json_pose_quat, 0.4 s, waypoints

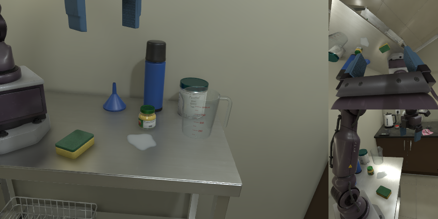R 412 107 1237, 0 0 -100, 5 -100 0, 94. Camera 804 -130 1292, -64 64 -43, 68 73 7
{"arm": {"position": [0.412, 0.107, 1.237], "rotation": [0.001, -1.000, -0.025, -0.002], "gripper": 0.094}}

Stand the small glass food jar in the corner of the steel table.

{"arm": {"position": [0.331, 0.193, 1.153], "rotation": [0.007, -0.980, -0.199, -0.018]}}
